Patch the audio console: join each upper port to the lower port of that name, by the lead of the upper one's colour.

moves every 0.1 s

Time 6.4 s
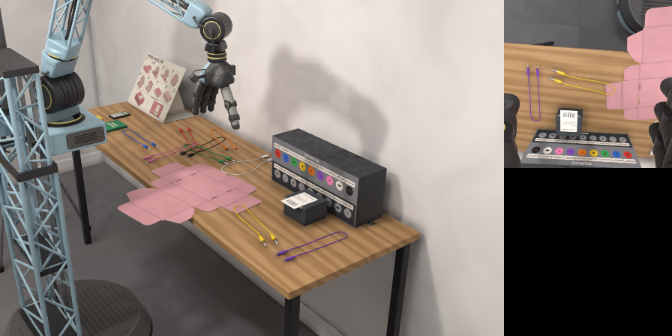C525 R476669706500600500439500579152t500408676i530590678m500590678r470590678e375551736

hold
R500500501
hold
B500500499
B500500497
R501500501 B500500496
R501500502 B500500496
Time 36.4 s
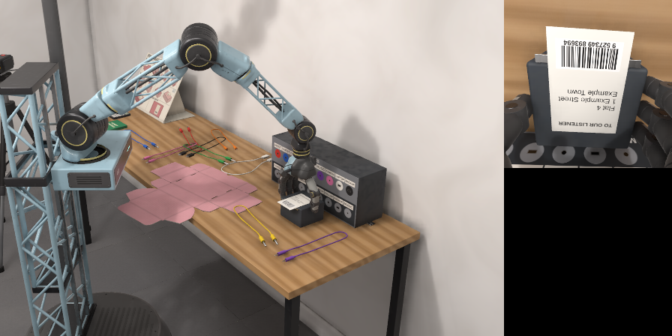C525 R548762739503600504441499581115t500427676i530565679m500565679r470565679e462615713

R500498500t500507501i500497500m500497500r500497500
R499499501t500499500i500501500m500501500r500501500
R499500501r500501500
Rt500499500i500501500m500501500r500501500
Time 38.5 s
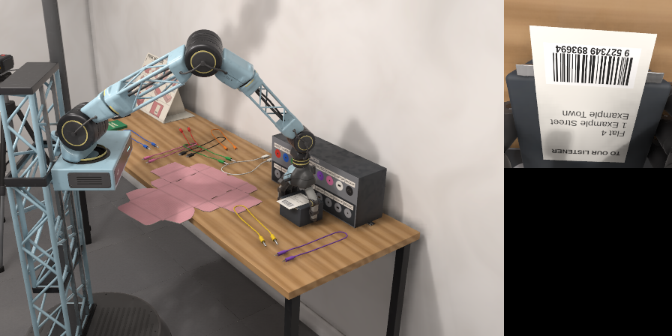C525 R547771739503600503441499581114t500429676i530566678m500566678r470565678e465620713

R501472500t500539498i500479500m500480500r500480500
R500467499
R500471499
R500480500
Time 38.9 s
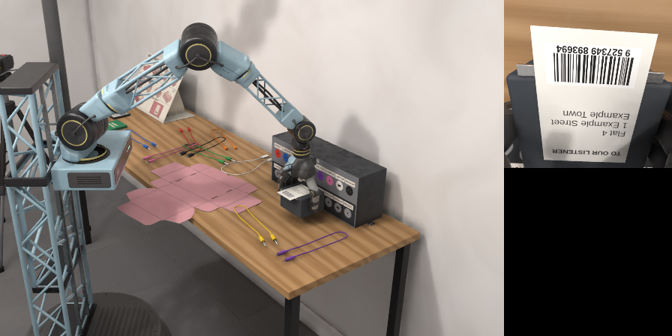C525 R547761739504600503441500581114t500429676i530567678m500566678r470566678e462615713

hold
hold
hold
hold
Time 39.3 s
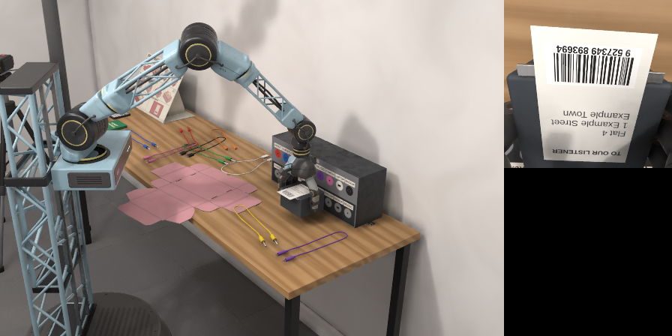C525 R548761739503600503441500581114t500429676i530567678m500566678r470566678e462615713

hold
R499492500
hold
hold
R499492500
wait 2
R496492501
R491492503
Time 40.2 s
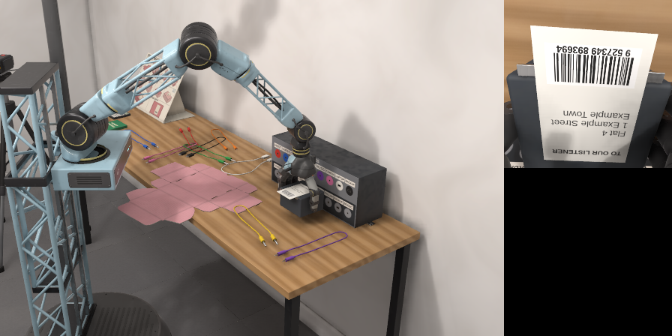C525 R547761739504600503441500581114t500429676i530567678m500566678r470566678e461614713

R484492507e494490508
R479491510
R473491514
R467491516
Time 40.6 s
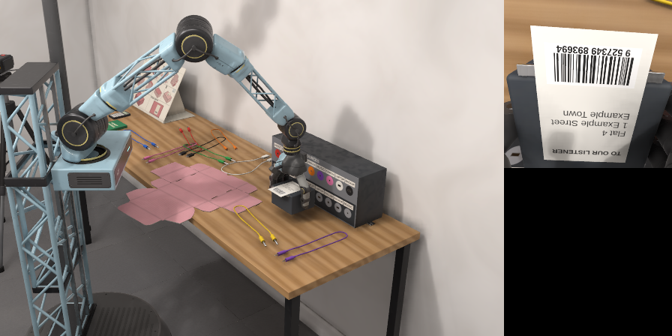C525 R540761743504600503441500581114t500429676i530567678m500566678r470566678e458610716

R462492520
R460492524
R459492526
R459493527500500500500
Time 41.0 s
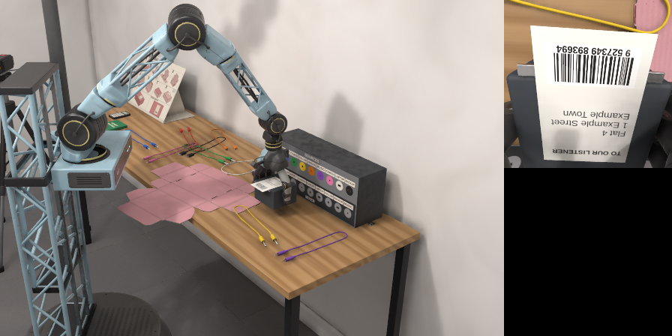C525 R524760752504600503441500581114t500429676i530567678m500566678r470566678e452602722

R459494529
R458494530
R458493530
R457493530
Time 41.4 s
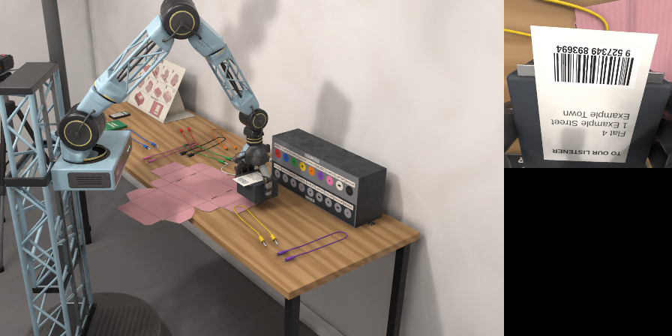C525 R507761764504600503441500581114t500429676i530567678m500566678r470566678e446596731

R457494531
R458494531
R458494530e483490530
R458494530e482491530
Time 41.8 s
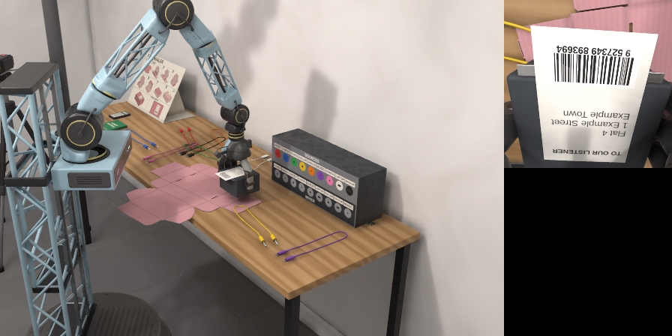C525 R490761777504600503441500581114t500429676i530567678m500566678r470566678e439591742

R458494531
R457494530
R458493530
R458494531
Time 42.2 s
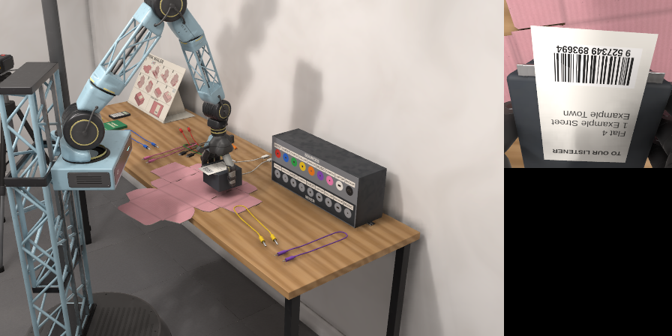C525 R470761791504600503441500581114t500429676i530567678m500566678r470566678e432587754

R458494531
R458494530
R459494529
R461496528
